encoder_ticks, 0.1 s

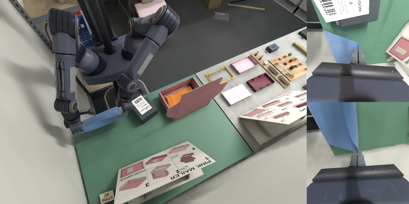R joints -39 46 -66 109 26 32 -123, 466 -324 952, 16 -20 -97, 99 1 16, 2. L joints -7 52 32 98 126 -39 -23, 470 -75 952, 17 -31 -94, 98 0 18, 2. Torso joints 563. Base. Camera 855 -50 1754, -42 17 -89, 42 91 -3
1610,2576,1293,3285,2339,2407,646,2,1967,2640,2411,3163,3486,1606,1787,2,563,0,0,2048

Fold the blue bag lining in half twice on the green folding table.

1645,2610,1314,3185,2340,2454,676,2,1986,2677,2431,3067,3499,1560,1716,0,563,0,0,2048
